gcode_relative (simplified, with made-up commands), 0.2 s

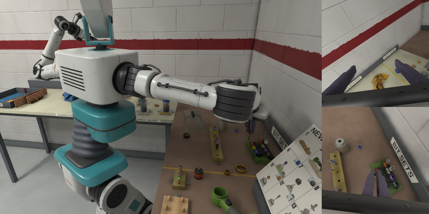R 482 -487 115, 52 5 -85, 8 -100 0, 8. L 359 482 467, 88 15 -45, 4 -97 -24, 128. Base. Camera -379 -713 564, 69 62 -38, 66 -75 -2

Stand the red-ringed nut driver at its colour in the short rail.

T1 G91 G1 X24.6 Y-13.5 Z-8.7 A0.0 B-0.1 C-0.6 S0.5
